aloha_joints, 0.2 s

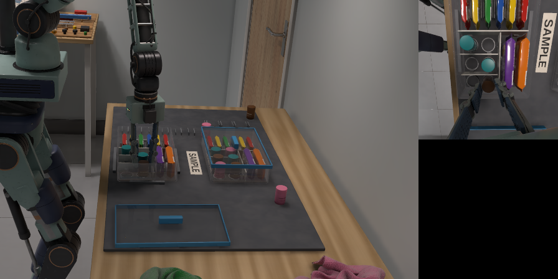R joints 17 41 -26 120 39 27 1, 350 -256 75, 0 0 -100, 96 28 0, 35. Torso joints 406. Base. Camera 298 -1783 822, 14 90 -41, 99 -12 8
[0.289, 0.711, -0.454, 2.103, 0.683, 0.473, 0.019, 0.26, 0.406, 0.000, 0.000, 0.000]

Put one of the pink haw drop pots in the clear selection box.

[0.257, 0.671, -0.493, 2.109, 0.650, 0.511, 0.048, 0.26, 0.407, 0.000, 0.000, 0.000]
